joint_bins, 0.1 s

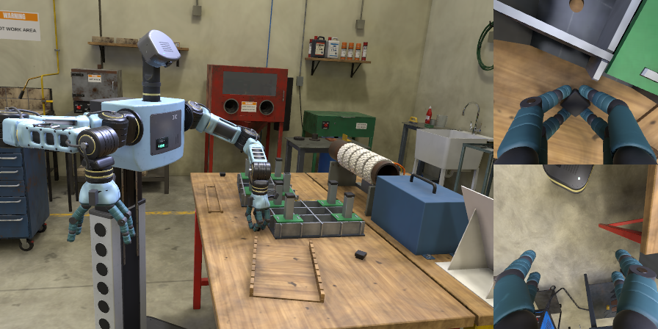R joints 79 118 -77 120 96 -91 -22, 274 -509 213, 0 0 -100, 91 41 0, 112, tips 19 -64 131, 19 64 131, -19 64 131, -19 -64 131. L joints 61 41 -84 102 -114 82 27, 434 140 18, 0 0 -100, 82 -57 0, 9, tips 19 12 132, 19 -13 132, -19 -14 132, -19 13 132. Torso joints 772. Base. Camera 885 -1162 619, -35 90 -25, 92 38 6

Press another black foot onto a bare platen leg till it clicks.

128 128 128 128 128 128 128 255 128 128 128 128 128 128 128 128 128 128 128 128 128 128 128 128 128 128 128 0 128 120 122 128 138 118 128 138 118 128 117 118 128 128 128 128
